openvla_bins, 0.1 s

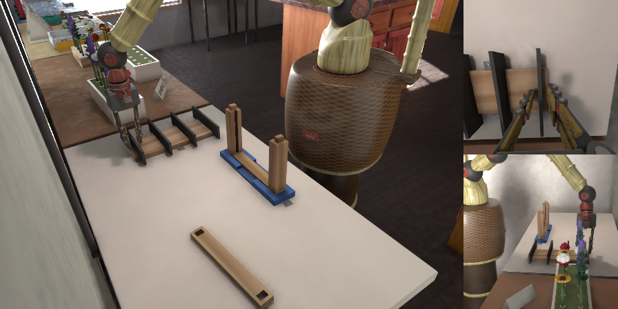R -327 -52 1120, 4 83 56, -85 33 -41, 29. Base. Camera 628, -4 -83 -56

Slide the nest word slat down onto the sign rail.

128 128 128 128 128 128 0 128 128 128
